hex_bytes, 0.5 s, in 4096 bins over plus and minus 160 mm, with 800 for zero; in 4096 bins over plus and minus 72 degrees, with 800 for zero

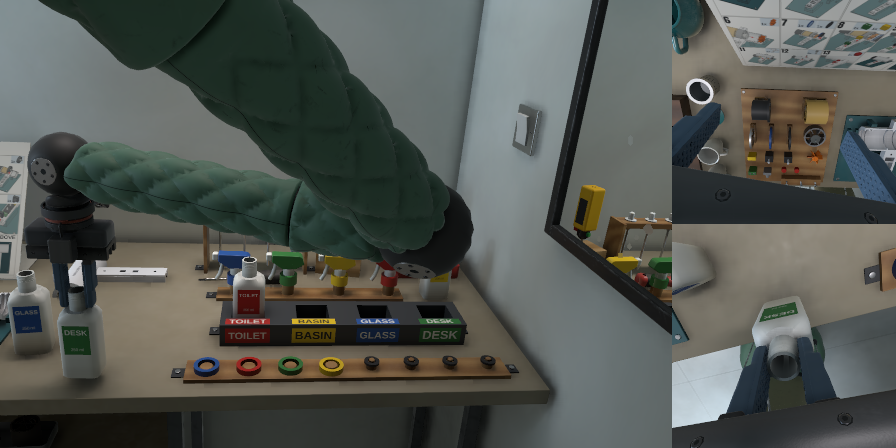R -363 432 764, 0 100 0, 100 0 7, 26. L -960 276 1049, 0 100 0, 100 0 -8, 110. Base. Camera 1383, 2 35 94, 100 -7 0

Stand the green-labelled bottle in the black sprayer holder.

8ECB62636800800800CA68008027FF800800800000800800800
